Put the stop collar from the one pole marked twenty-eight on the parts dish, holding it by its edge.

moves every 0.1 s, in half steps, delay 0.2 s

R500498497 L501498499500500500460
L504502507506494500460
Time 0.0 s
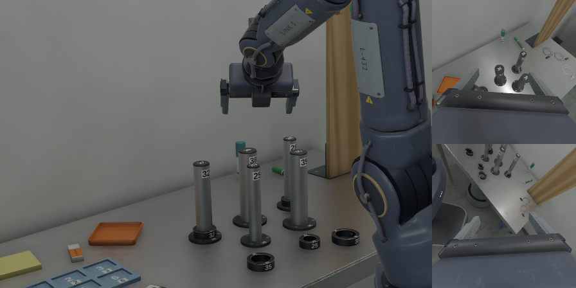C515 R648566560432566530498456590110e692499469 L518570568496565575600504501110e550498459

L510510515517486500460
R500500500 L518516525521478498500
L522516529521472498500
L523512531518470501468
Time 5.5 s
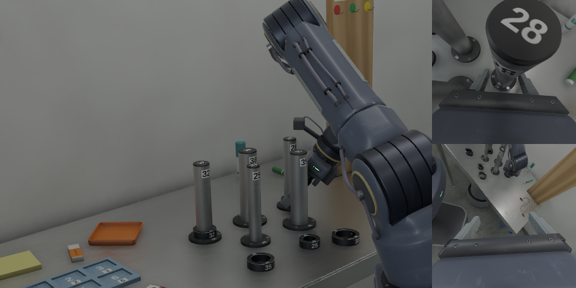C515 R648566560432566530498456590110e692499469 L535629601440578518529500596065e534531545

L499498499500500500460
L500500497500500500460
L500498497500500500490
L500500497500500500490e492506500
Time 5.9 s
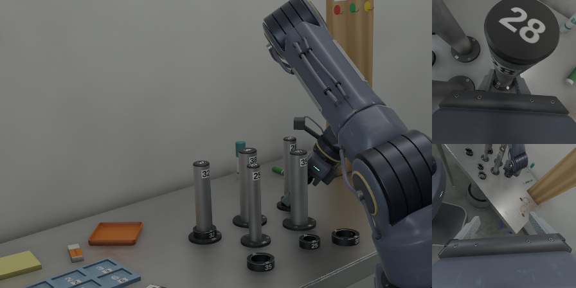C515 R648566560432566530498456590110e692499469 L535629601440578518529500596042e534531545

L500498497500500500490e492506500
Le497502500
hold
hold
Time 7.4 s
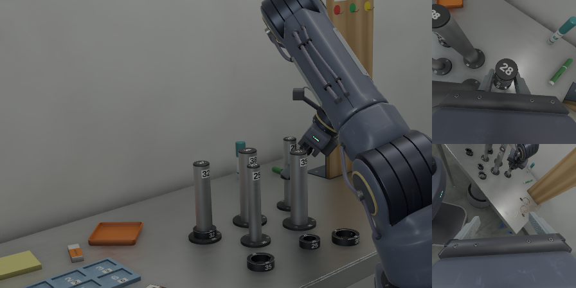C515 R648566560432566530498456590110e692499469 L535608602441579518529500596042e533521536

L500426500
L499426499
L497428497
L479438491
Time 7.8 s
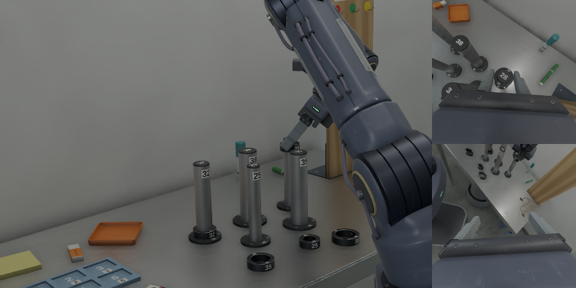C515 R648566560432566530498456590110e692499469 L535594602441579517529501596042e534515529

L456448483500502500500
L431466473500506500500
L417480468500508500500
L407492464500508500500
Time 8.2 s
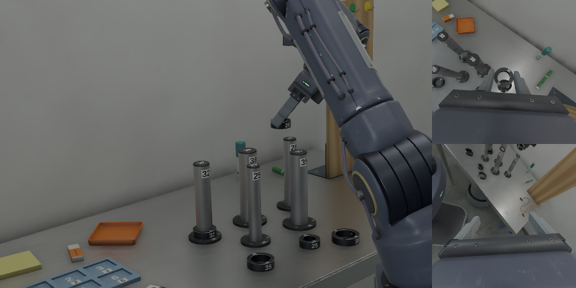C515 R648566560432566530498456590110e692499469 L524583598441578519532501595042e531510520

L403498463500510500500
L401504461501512501500
L401508461501512501500
L403512463500510500500
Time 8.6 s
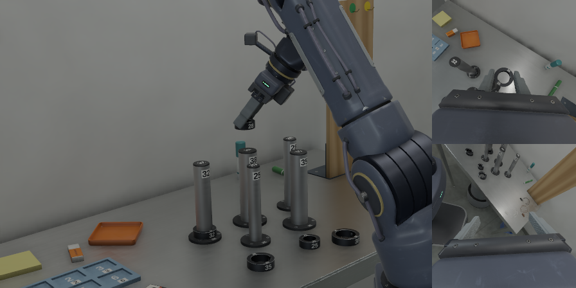C515 R648566560432566530498456590110e692499469 L505583591442578523538500592042e528506506

L404514464500510500500
L403520463500510500500
L406524463500510500500
L404526461500510500500
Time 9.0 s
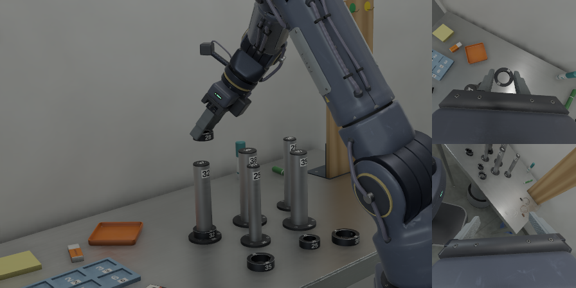C515 R648566560432566530498456590110e692499469 L484587584445579528545500589042e528504499

L407530464501512501500
L411536465501512501500e470516497
L411542465500510500500
L416550467500510500500
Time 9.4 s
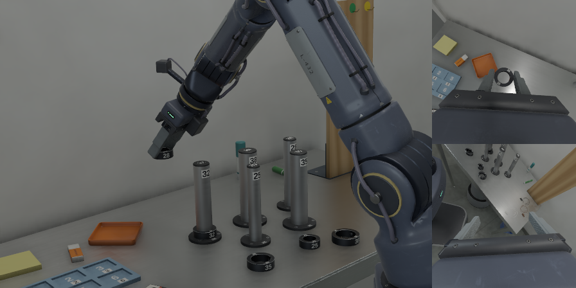C515 R648566560432566530498456590110e692499469 L464594577447578532553500585042e523506498

L426556471501510501500
L441560475500506500500
L456562480500504500500
L476552488
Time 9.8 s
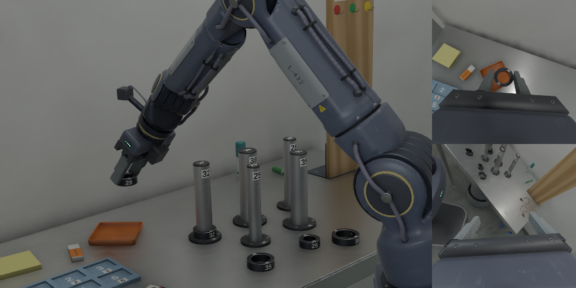C515 R647566560432566530498456590110e692499470 L447607571450579536558500581042e514513500

L490542493
L500520497
L501504499
hold
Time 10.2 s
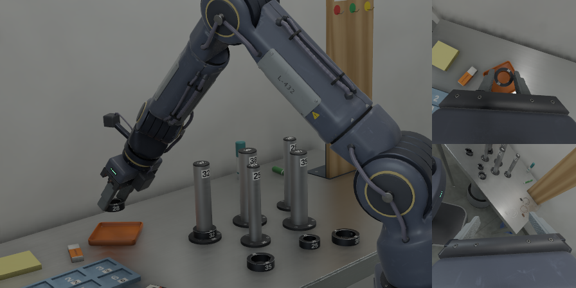C515 R647566561432566530498456590110e692499469 L444616570450578536559500581042e510517503

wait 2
L503496497
L503504497
L501516499
L500530500
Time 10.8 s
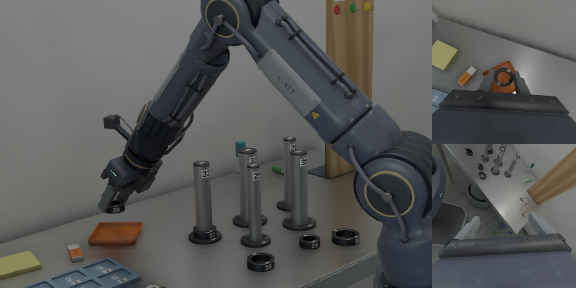C515 R647566560432566530498456590110e692499469 L444617570450578536559500581042e510517503

L500536500
L500536497
L501530499
L501524499
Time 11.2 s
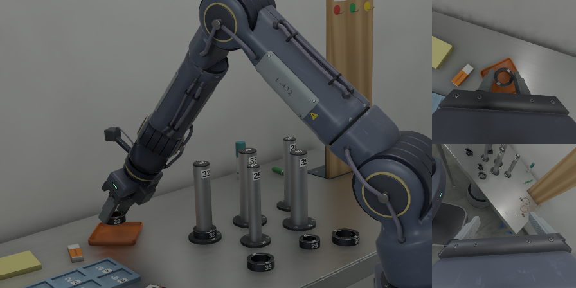C515 R647566560432566530498456590110e692499469 L443624570450579536559500581042e509521509

L501516499
L501512496
L501506496
L501502499
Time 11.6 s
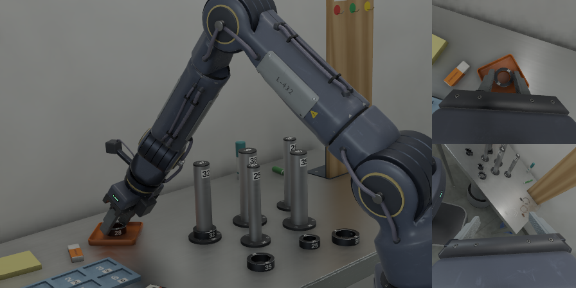C515 R647566560432566530498456590110e692499469 L443629570450579536559500581042e510522515

L501500499
hold
hold
hold
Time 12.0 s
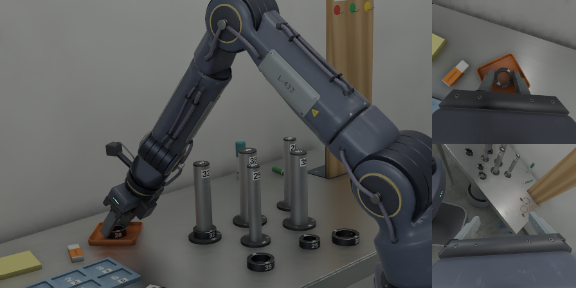C515 R647566560432566530498456590110e692499469 L443630570450578536559500581042e511523517

L501498499500500500514
hold
hold
hold
hold
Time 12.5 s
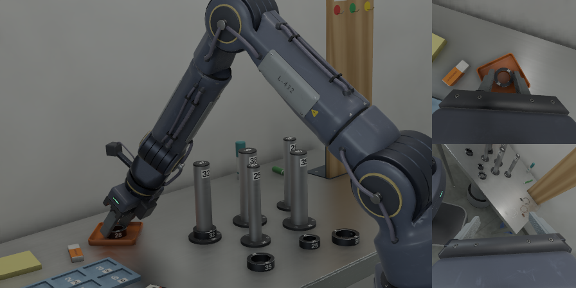C515 R647566560432566530498456590110e692499469 L444630570450579536559500581055e511523516

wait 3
L501494499
L503488497
L501472496e485490455
L504456496e486484442
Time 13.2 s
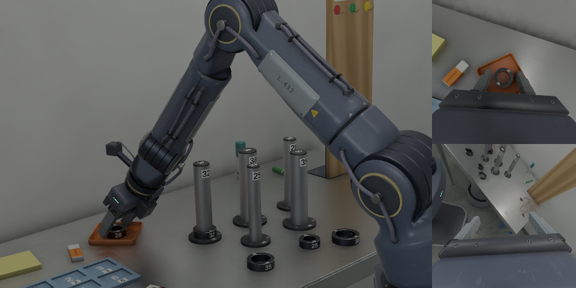C515 R647566560432566530498456590110e692499469 L444629570450579536559500581056e510522515

L508442491
L518432490
L524424484
L531420477
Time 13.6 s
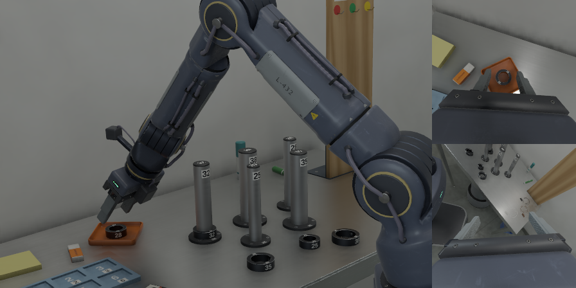C515 R647566560432566530498456590110e692499469 L446616568450578536559500581056e510517503

L535426472
L536438474
L531450477
L524466481
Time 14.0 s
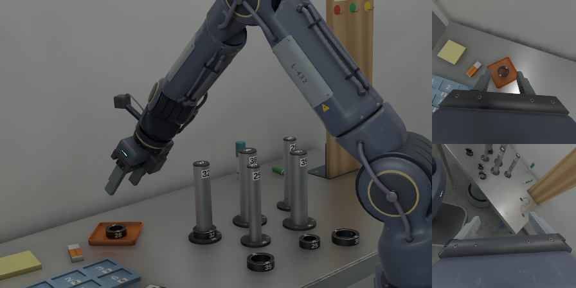C515 R647566560432566530498456590110e692499470 L452602563450578536559500581056e520507494

L517480488
L508490494
L503496497
hold
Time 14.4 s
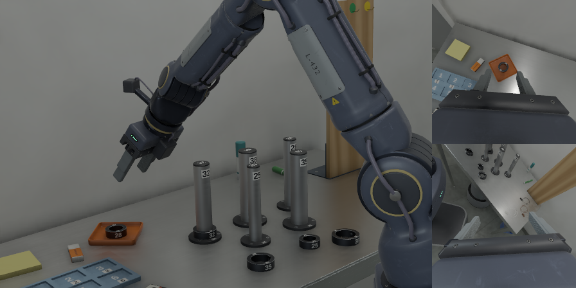C515 R648566560432566530498456590110e692499469 L456597561450579536559500581056e525504491

hold
hold
hold
hold
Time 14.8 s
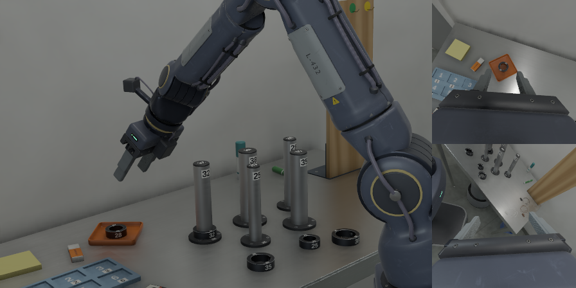C515 R648566560432566530498456590110e692499469 L456597561450579536559500581056e525504491

hold
hold
hold
hold
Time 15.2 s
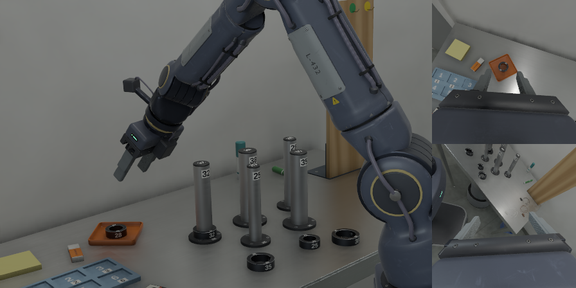C515 R648566560432566530498456590110e692499469 L456597561450579536559500581056e525504491

done
